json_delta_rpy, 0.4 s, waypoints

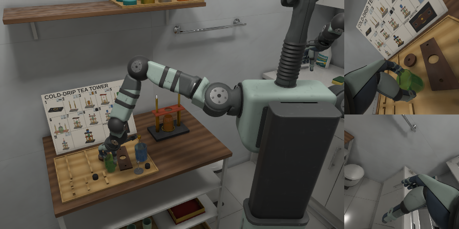R 418 -236 428, 0 0 -100, 100 0 0, 81, tips 13 -10 103, 18 89 104, 3 90 105, -11 90 102. L 171 645 74, 0 0 -100, -62 -79 0, 53, tips 13 -7 104, 20 -72 105, 5 -72 105, -8 -34 55. Base. Camera -768 360 879, 85 1 -52, 1 -100 0

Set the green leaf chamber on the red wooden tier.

{"right": {"rotation": {"roll": 0.1, "pitch": -0.1, "yaw": 0.0}}, "left": {"position": {"x": 0.3, "y": 0.0, "z": 1.0}, "rotation": {"roll": 0.1, "pitch": 0.0, "yaw": 0.0}, "grip": 0.41, "thumb": {"thumb_x": 0.7, "thumb_y": -17.5, "thumb_z": -2.0}, "index": {"index_x": -0.4, "index_y": 9.2, "index_z": -0.4}, "middle": {"middle_x": 0.0, "middle_y": 8.4, "middle_z": -1.3}, "ring": {"ring_x": 0.0, "ring_y": 0.0, "ring_z": -2.0}}, "base": {"forward": 0.0, "left": -0.1, "turn_left": 0.0}}
